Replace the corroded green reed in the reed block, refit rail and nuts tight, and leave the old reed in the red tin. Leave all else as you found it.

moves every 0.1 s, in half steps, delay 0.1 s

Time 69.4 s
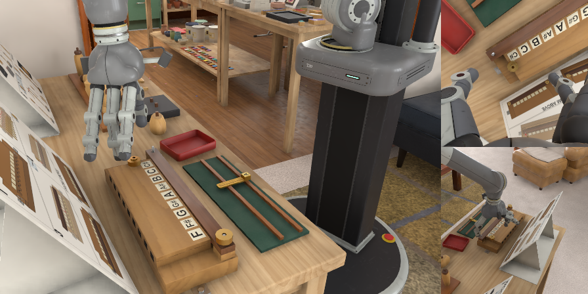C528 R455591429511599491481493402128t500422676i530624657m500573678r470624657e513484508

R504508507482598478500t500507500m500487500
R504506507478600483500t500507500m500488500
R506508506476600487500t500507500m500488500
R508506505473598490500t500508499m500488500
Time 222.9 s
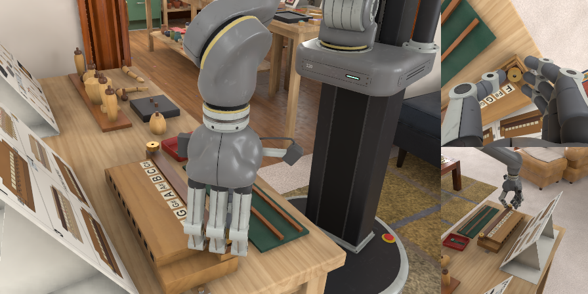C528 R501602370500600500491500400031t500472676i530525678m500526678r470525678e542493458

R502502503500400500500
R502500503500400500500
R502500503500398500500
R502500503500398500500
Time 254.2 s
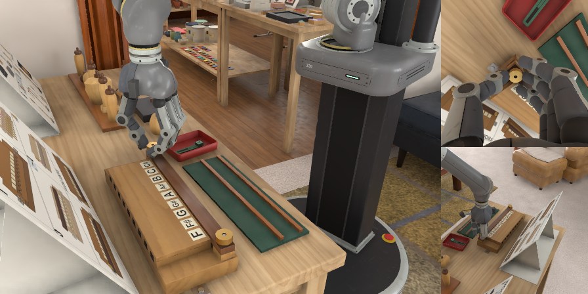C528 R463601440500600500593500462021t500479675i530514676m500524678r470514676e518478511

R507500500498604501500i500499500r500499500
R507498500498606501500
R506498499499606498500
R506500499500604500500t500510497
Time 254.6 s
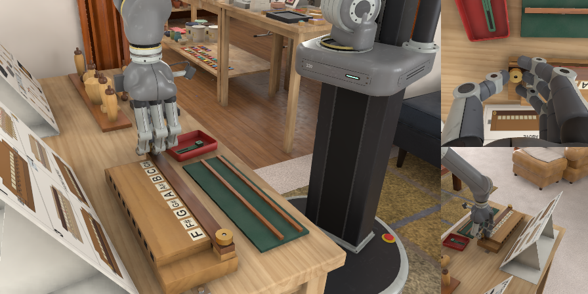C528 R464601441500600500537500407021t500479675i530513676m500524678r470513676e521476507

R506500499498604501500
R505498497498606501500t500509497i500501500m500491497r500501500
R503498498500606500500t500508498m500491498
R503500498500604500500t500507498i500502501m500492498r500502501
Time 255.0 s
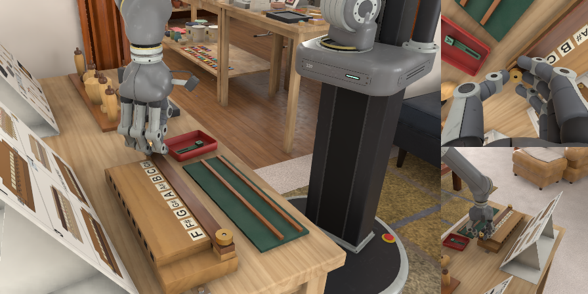C528 R464602441500600500458500409021t500479675i530513676m500524678r470514676e526473502

R503500498500606500500
R503500498498610501500t500506498m500493498r500502501
R502500499498610501500t500505498i500502500m500494498e492526456
R502500499500610500500t500504499m500495499r500502501
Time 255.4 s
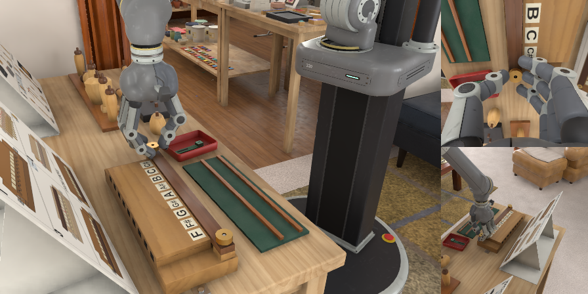C528 R464601440500600500405500470022t500479676i530515677m500524678r470515677e530472495

R502500499500610500500t500503499i500502501
R502500499500608500500t500504498m500494498r500501500
R501500502498608501500
R501500502498610501500t500505499i500499500m500493498
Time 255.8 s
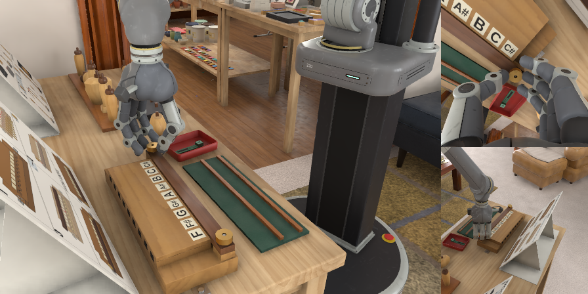C528 R464601440500600500415500552022t500478676i530517678m500524678r470517677e534472489

R501500502500610500500t500507498i500498499m500493498r500499499
R501500502500610500500t500510497i500497499m500491498r500497499
R501500502500610500500t500509497m500492498r500498500e494534452
R502500503500608500500r500499500
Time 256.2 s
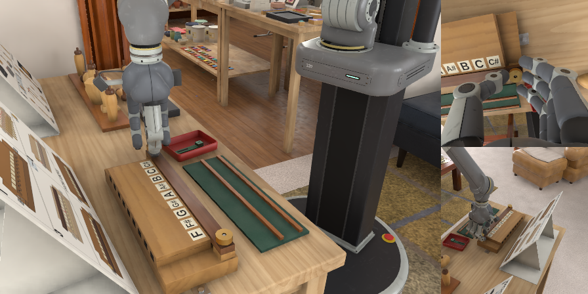C528 R464601440500600499483501599022t500479676i530515677m500524678r470515676e539473482

R502500503500610500500t500505498i500501500m500494498r500501500
R502500503500610500500t500503499i500502501r500502501
R502500503500602500500t500502500i500503501m500495499r500503501
R504500502500562500500
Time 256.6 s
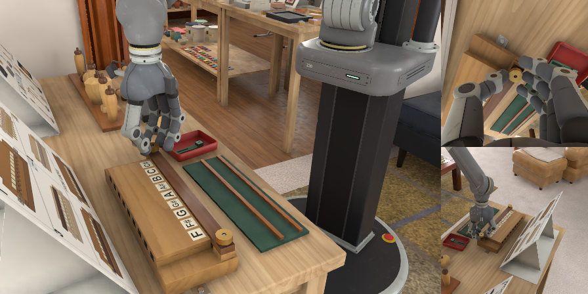C528 R464601440500600499562501578022t500478676i530516677m500524679r470516677e543474476

R504500502500520500500t500502499
Rm500496499
Ri500501500r500501500
Rt500502499m500497499
R504500502500498500500t500501500m500499500
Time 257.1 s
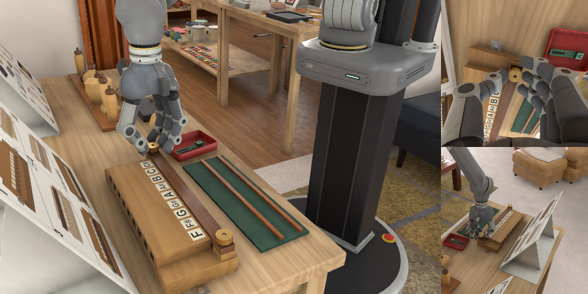C528 R464601440500600499575500566023t500477676i530518678m500523679r470518678e545475473

R504500502500490500500t500499500m500501500
R503500501501460502500t500498500i500502500m500502500r500502500
R503500501501430502500t500497500i500503500m500504500r500503500
R504500502500408500500t500496500i500505500m500505500r500505500
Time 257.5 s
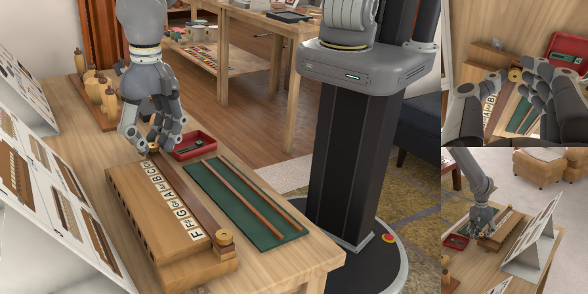C528 R464601440500600500565500576025t500476676i530518678m500524679r470519678e544475474

R502500503500396500500t500496500i500506500m500503500r500506500
R501500502500392500500m500499499e452522517
R503500501500390500500t500499499
R502500503500390500500
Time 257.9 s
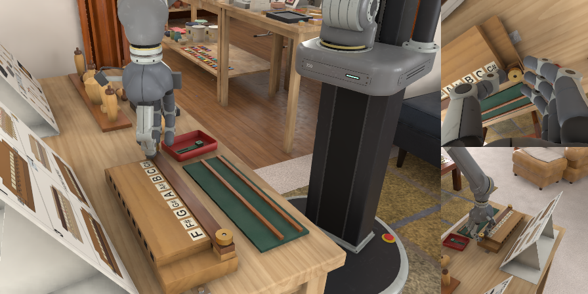C528 R464601440500600500505500600033t500472676i530524678m500528679r470524678e540473481

R504500502500392500500i500501500
R504500502500390500500
R502500503500390500500
R502500503500392500500
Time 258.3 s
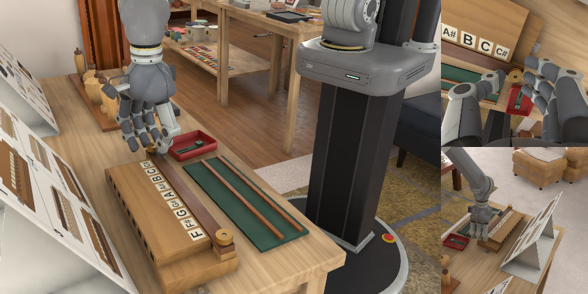C528 R464601440500600500421500561031t500472676i530526678m500526678r470526678e535472488

R504500502500390500500
R504502502500390500500
R501502502500390500500
R501500502500392500500
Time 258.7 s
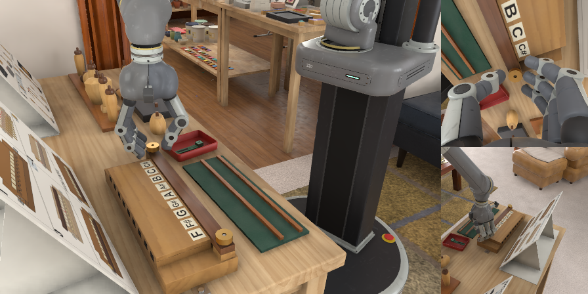C528 R464601440499600500402499480031t500472676i530526678m500526678r470526678e531472494

R501500502500394500500e453534512
R504500502500394500500
R502500503500396500500
R503502501500396500500
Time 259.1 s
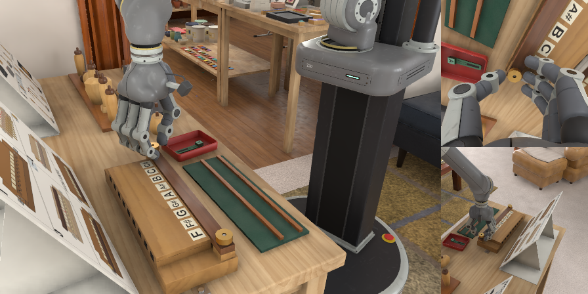C528 R464601440499600500448500414031t500472676i530526678m500526678r470526678e526473500

R503502501500396500500
R501500502500396500500
R501500502500396500500
R501500502500394500500
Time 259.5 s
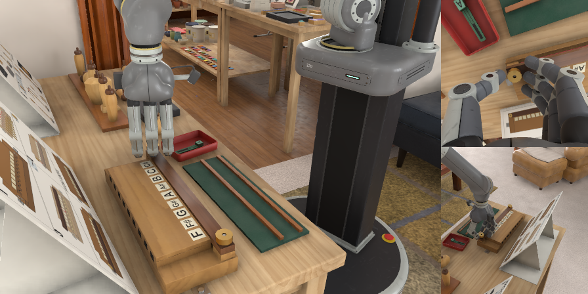C528 R464601440500600500526500404031t500472676i530526678m500526678r470526678e522475506

R501500502501396502500
R503500501501398502500
R505500501500400500500e457546502
R503500501500400500500
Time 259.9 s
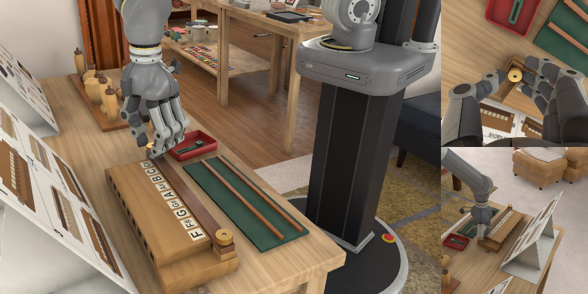C528 R464601440499600500588501453031t500472676i530526678m500526678r470526678e519477510

R502502503500400500500e447556513
R504502500500396500500e427580537
R503500501500400500500e422596545
R499500503500440500500e445576517
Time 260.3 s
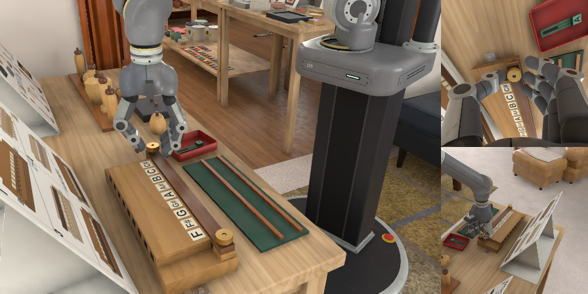C528 R464602440500600500595500530031t500472676i530526678m500526678r470526678e511484520

R501500502500480500500
hold
hold
R504500502498504501500t500503500i500496500m500496500r500497500
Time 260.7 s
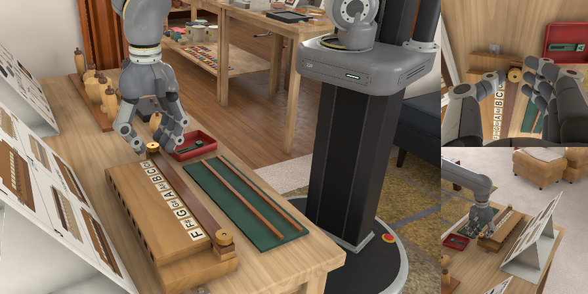C528 R464601440500600500584500555031t500472676i530526678m500526678r470526678e506491526

Rt500504500m500495500r500496500
R504500500500504500500t500504500i500496500
R503500501500506500500t500504500i500496500m500496500r500496500
R503500501500510500500t500501500i500499500m500499500r500501500
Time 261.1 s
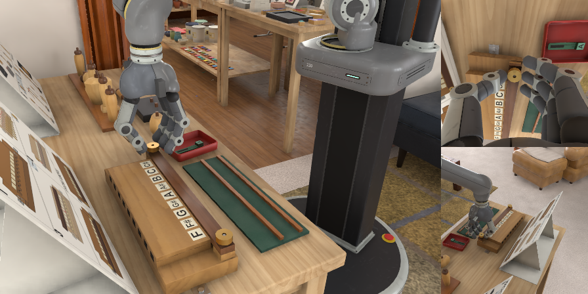C528 R464601440500600500585500553025t500474676i530522678m500523678r470522678e506490526

R503500501500516500500t500505498i500498499m500496498r500499499
R503500501498536501500t500510496i500496498m500494497r500496498
R502500503498560501500t500512496m500493498
R505500504500584500500i500496499m500492498r500495499e511492437
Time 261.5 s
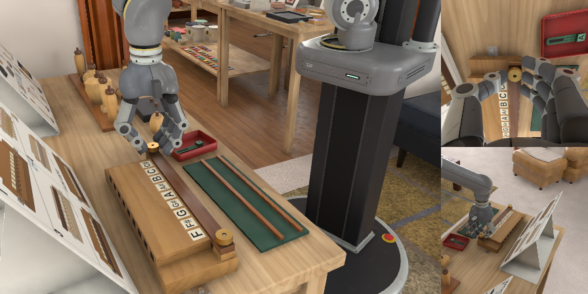C528 R464602440500600500592501538022t500477675i530519677m500522678r470520677e506489525

R505500504499602498500e533468408
R505496501500606500500i500498500e534474412
R505496501500602500500t500511497m500491498
R507498503500602500500i500499500r500499500
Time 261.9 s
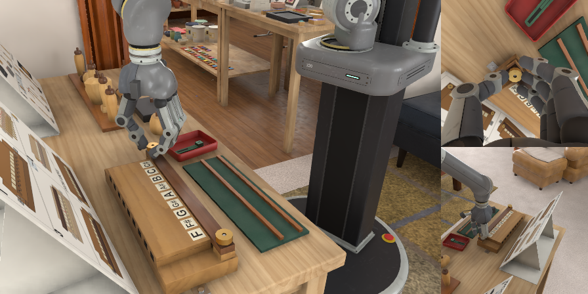C528 R464602440500600500594500467021t500478675i530516676m500522678r470516676e515480514

R507498503498604501500i500499500
R507500500498604501500i500498500m500489497r500498500
R507500500499606498500t500511496m500488497
R507500500499606498500
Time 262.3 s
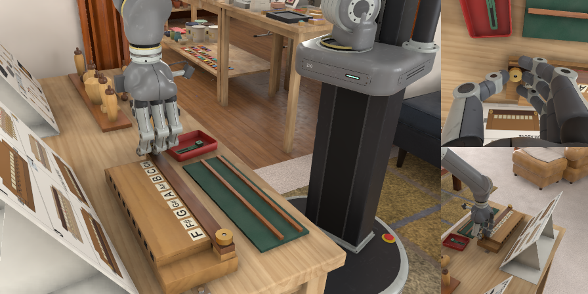C528 R464602440499600500543500410021t500479675i530514676m500523678r470515676e520476509

R506500499500604500500
R506500499500604500500t500510497
R506500499500606500500t500508497i500501500m500489497r500501501
R505500497500606500500t500507498m500491498
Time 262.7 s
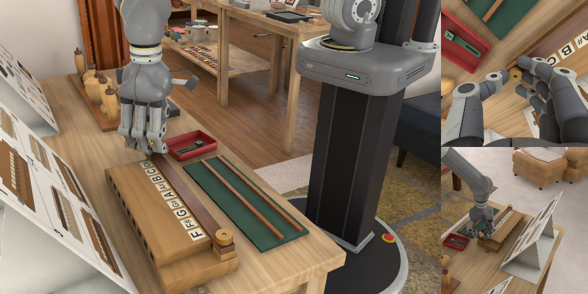C528 R464602441500600500463500407021t500479675i530513676m500523679r470514676e524474503

R505500497498604501500t500506498i500502501r500502501
R505500497498604501500e491524459
R503500498500606500500t500505499m500492498
R503500498499608498500t500504499i500502501m500493498r500502501
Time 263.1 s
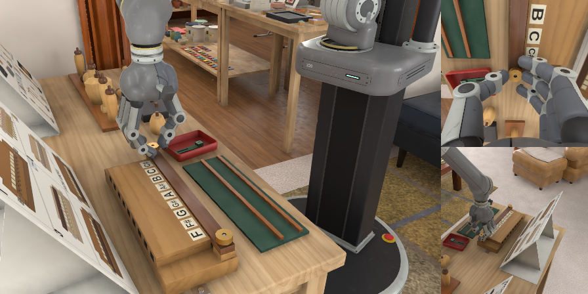C528 R464601440500600500407499463021t500478675i530515677m500523679r470515677e528473498

R503500498498610501500t500503499
R503500498500610500500t500502499i500502500m500494498r500502500
R502500499500610500500t500501499i500502500m500495498r500502500
R502502499500610500500
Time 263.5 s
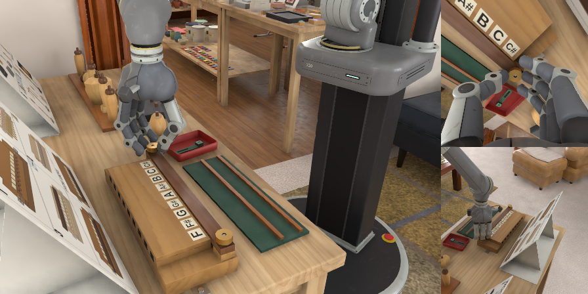C528 R464601440500600500411500545022t500478676i530517677m500523679r470517677e532472492

R503500501500608500500t500503499m500493498
R503500501500608500500t500507498i500498499m500491497r500498499
R503500501500610500500t500511497i500495499m500488497r500496499e496532454
R504500502500610500500t500512496m500488496r500495499
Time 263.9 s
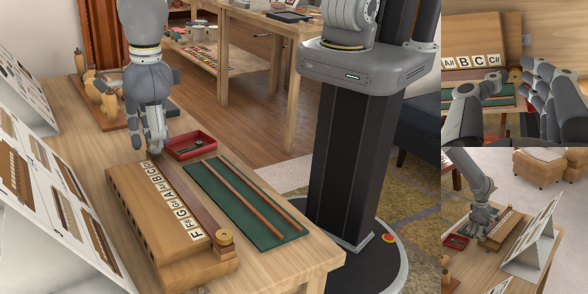C528 R464601440500600500474500597022t500478675i530518677m500523679r470518677e537472485

R504500502500610500500m500487496
R504502502500610500500t500508497i500499500m500489497r500499500
R504500502500600500500t500505498i500501500m500491497r500502500
R504500502500558500500t500503499i500503501r500503501
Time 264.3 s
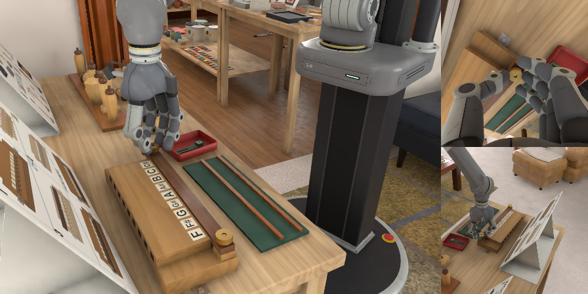C528 R464601440500600499556501583021t500479675i530513676m500523679r470514676e541474478

R505500501501518502500t500502500m500492498r500503501
Rt500502500i500503501m500493498r500503501
Rt500502500
Rt500502499m500496498r500501500
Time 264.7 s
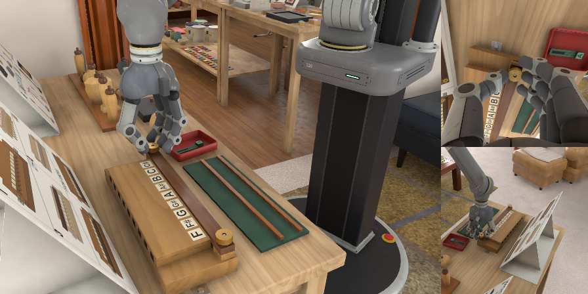C528 R464601440499600500576501565022t500477676i530516677m500523679r470517677e544474476

R503502501500496500500t500501500i500499500m500499500r500499500
R503502501500486500500t500499500i500500499m500501500r500499500
R504502502500456500500t500498500i500502500m500502500r500502500
R504500502500428500500t500496500i500504500m500503500r500504500e457524507
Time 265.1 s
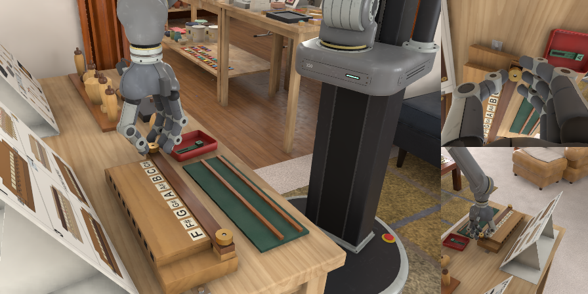C528 R464601440499600500574501567023t500477676i530516677m500523679r470517677e543474476

R502500503500408500500t500495500i500506501m500504500r500506500
R500500504500396500500i500507500m500502499r500506500
R502500503500390500500t500498499i500506500
R503500501500390500500i500504500r500503500
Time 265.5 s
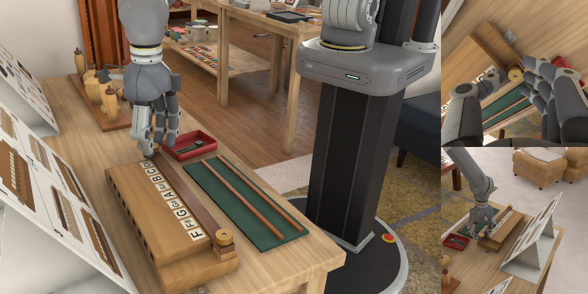C528 R464602440500600500514500599031t500472676i530522678m500527679r470522677e539473482

R504500502500390500500i500502501r500502501
R504500502500390500500m500499500
R502500503500390500500
R502500503500392500500
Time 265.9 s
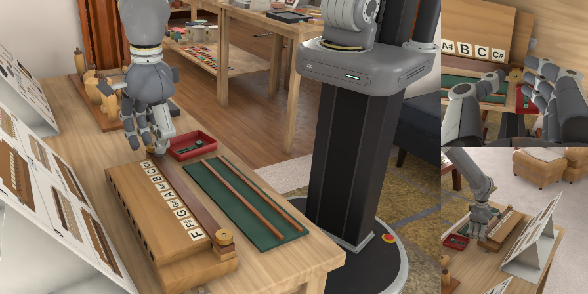C528 R464601440500600500434500575032t500472676i530526678m500527678r470526678e535472488

R504500502498392501500e454530513
R504502502498390501500
R502500503500392500500
R503500501500394500500
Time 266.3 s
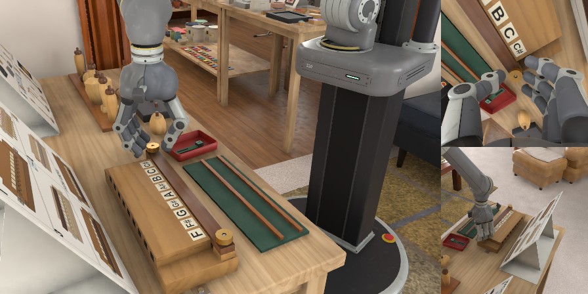C528 R464601440499600500400499500031t500472676i530526678m500526678r470526678e530472495

R503500501500394500500
R502500503500396500500
R501500502500396500500
R501502502500394500500e453540507
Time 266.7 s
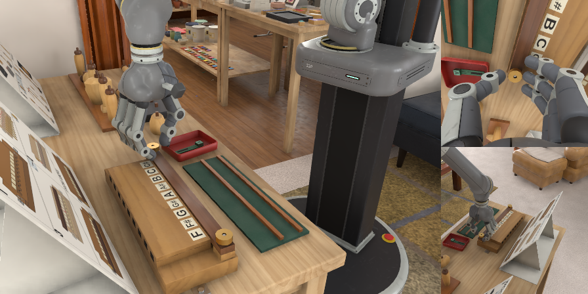C528 R464601440500600500425500434031t500472676i530526678m500526678r470526678e526473501

R501502502501394502500
R502500503500396500500
R504500502500396500500
R503500501500396500500
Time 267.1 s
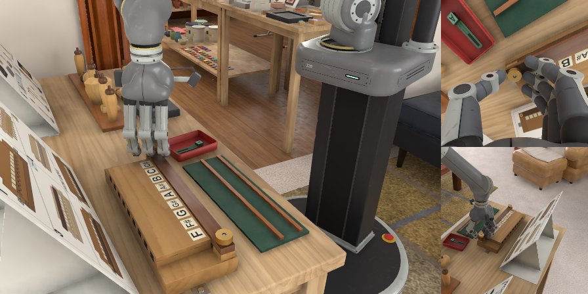C528 R464601440500600500507500400031t500472676i530526678m500526678r470526678e522475507

R503500501500394500500
R501500502500396500500
R501502502500400500500e457544502
R503500501500400500500
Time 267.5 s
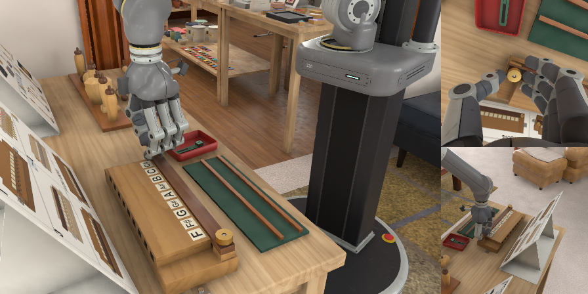C528 R464601440500600500577500436031t500472676i530526678m500526678r470526678e518478511

R504502500500400500500e444562520
R504502500498400501500e427586542
R502502503498400501500e425600545
R501500502500404500500e431606532
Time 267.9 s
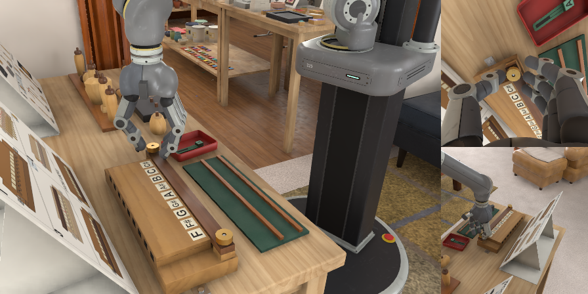C528 R464602440500600500600500509031t500472676i530526678m500526678r470526678e510485521

R502500499500436500500e449584508
R503502501500476500500
R503500501
hold
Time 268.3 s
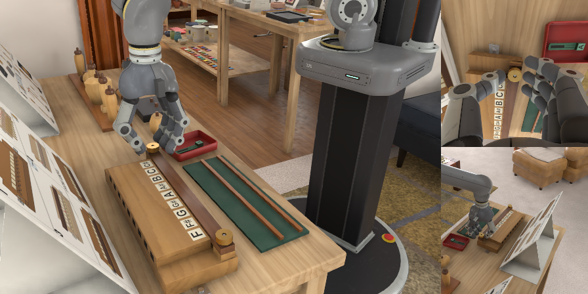C528 R464602440500600500584500554031t500472676i530526678m500526678r470526678e502497531

R503500501
hold
Rt500504500i500495500m500495500r500495500
R502500503498502501500
R502500503498504501500t500504500i500494500m500495500r500495500
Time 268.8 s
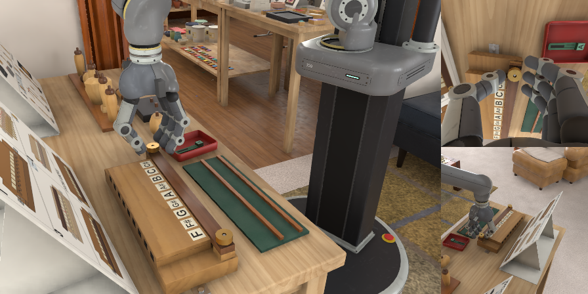C528 R464601440500600500584500554029t500472676i530525678m500525678r470525678e502497530

R502500503500506500500t500504501i500497500m500500499r500497500
R503500501500506500500t500503499i500499499m500498499r500499499
R503500501500510500500t500507497i500497498m500495498r500497498
R502500503500522500500t500511495i500495498m500491498r500495498
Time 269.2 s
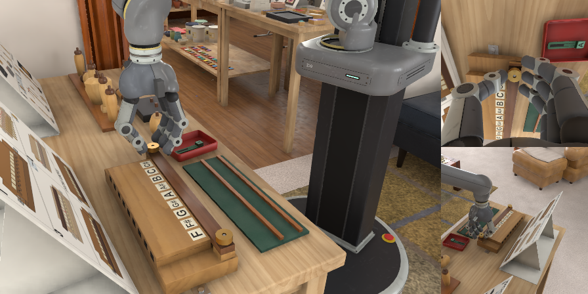C528 R464601440500600500586500551024t500476676i530520678m500523678r470520678e502497531

R502500503500542500500t500511496
R504500502500566500500t500511496i500496499m500491497r500496499
R504500502500588500500m500490497e513478436
R507500503500600500500r500498500e535450411
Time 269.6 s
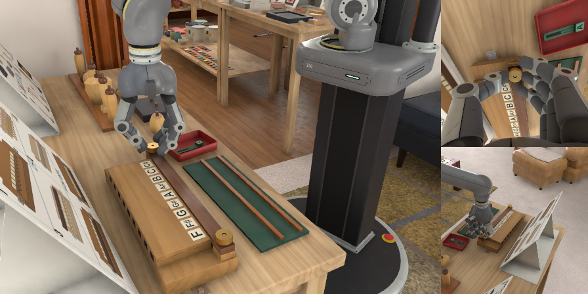C528 R464602440500600500598500521022t500478675i530515676m500523678r470515676e503496530

R505498501500604500500t500510497e543450402
R505498501498602501500i500499500e534472412
R504498502498602501500m500489497r500499500
R505498501500602500500i500499500
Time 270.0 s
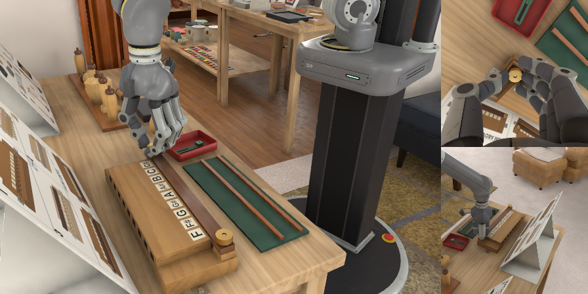C528 R464602440500600500584500446022t500478675i530514676m500523678r470514676e514481516

R505500501500602500500t500511497
R504500500500602500500i500499500m500488497r500499500
R504498500500604500500
R504500500498604501500
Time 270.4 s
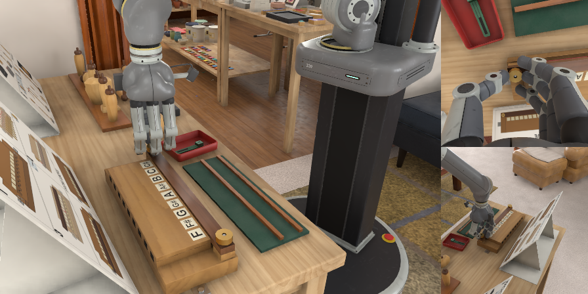C528 R464602441500600500521500402021t500478675i530513676m500523679r470513676e519477510

R504500500498604501500t500508497m500490497r500501500
R504500500500604500500t500506498i500502501m500491498r500502501
R502500499500604500500t500503499i500503501m500492498r500503501e489524458
R502500499498604501500t500502499i500503501m500493498r500503501
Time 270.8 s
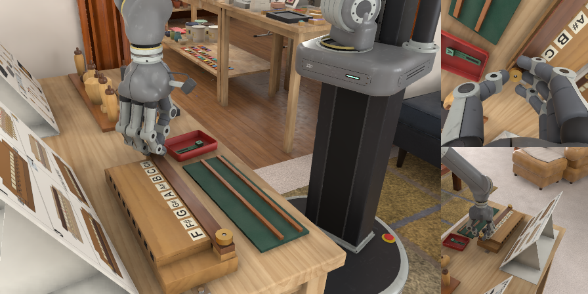C528 R464602440500600500443500418022t500478675i530513676m500523679r470513676e524474504

R503500501498604501500t500502499i500503501
R503500501500606500500t500504499i500501501m500492498
R503500501499606498500t500507498i500499500m500491497r500499500
R504502502500606500500t500509497i500498499m500490497r500498499
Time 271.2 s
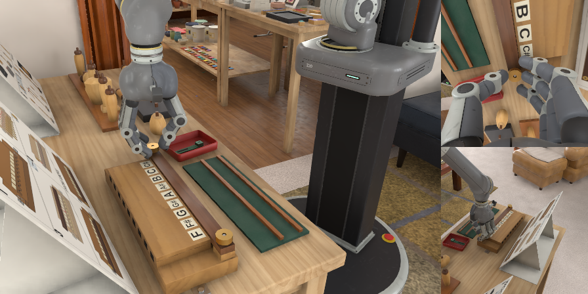C528 R464601440500600500401500484022t500477676i530516677m500522679r470516677e527473499

R504502502500606500500t500508497m500491497
R503500501500608500500t500506498m500492498r500499500
R501500502500610500500t500505499m500492498r500501501e493526457
R502500503500610500500m500491498
